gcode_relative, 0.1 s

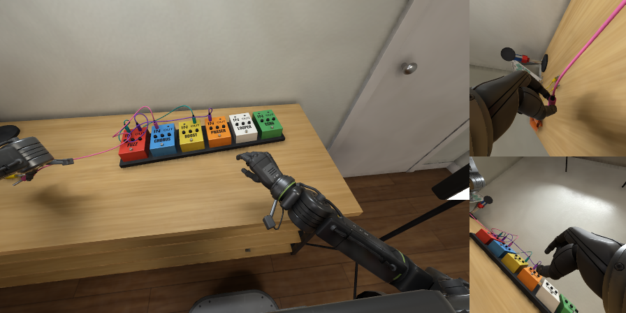R 441 -63 163, 68 46 -57, 47 32 82, 15, tips 13 20 104, 13 59 105, 5 36 62, -8 34 55, -18 33 50. L 530 588 91, -18 52 -83, -81 -56 -17, 3, tips 12 -27 104, 14 -48 105, 5 -37 56, -8 -34 51, -17 -33 46. Base. Head -6 49. Camera 130 -7 560, 65 -7 -76, -11 -99 0

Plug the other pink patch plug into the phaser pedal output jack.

T1 G91 G1 X0.0 Y0.0 Z0.0 A0.0 B0.0 C0.0 S15.3
T2 G91 G1 X0.3 Y-0.5 Z10.1 A-1.7 B-3.1 C1.8 S0.0
T2 M100 (middle) 0.0 -0.1 -1.4
T2 M100 (ring) 0.0 0.1 -1.0
T2 M100 (little) -0.3 -1.0 -1.1
